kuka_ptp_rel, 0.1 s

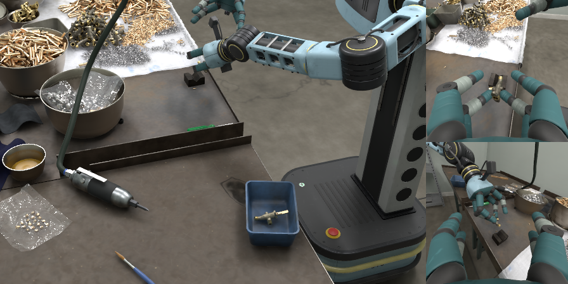R joints -9 53 -3 134 -101 34 -127, 458 -130 151, 61 75 -27, 80 -57 21, 112, tips 19 -66 131, 19 66 131, -19 66 131, -19 -66 131. L joints 85 35 -99 97 -78 27 -115, 526 -50 90, 24 -76 -60, -96 -27 -5, 44, tips 19 31 131, 19 -30 131, -19 -14 128, -19 12 127. Torso joints 585. Camera 939 1305 919, -25 -75 -61, -95 30 1

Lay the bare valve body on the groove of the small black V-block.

L: GRIP(43.3)
